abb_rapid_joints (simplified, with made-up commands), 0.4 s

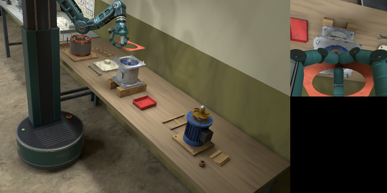R joints -44 32 101 -37 -108 -137, 451 274 325, 0 0 -100, -95 32 0, 12, tips 0 -8 136, 7 4 137, -23 13 138. Torso joints 797. Base. Camera 1816 -704 986, -63 58 -51, 61 78 13
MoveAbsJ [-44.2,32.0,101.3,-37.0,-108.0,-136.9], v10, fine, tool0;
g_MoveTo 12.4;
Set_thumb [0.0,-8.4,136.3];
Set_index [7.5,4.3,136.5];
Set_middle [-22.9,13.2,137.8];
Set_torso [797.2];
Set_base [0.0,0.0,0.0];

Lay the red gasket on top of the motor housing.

MoveAbsJ [-43.9,32.2,100.8,-36.6,-107.8,-136.8], v150, fine, tool0;
g_MoveTo 0.2;
Set_thumb [0.0,-7.3,135.3];
Set_index [4.5,2.3,134.5];
Set_middle [-16.9,10.2,134.7];
Set_base [-45.1,0.0,-0.2];
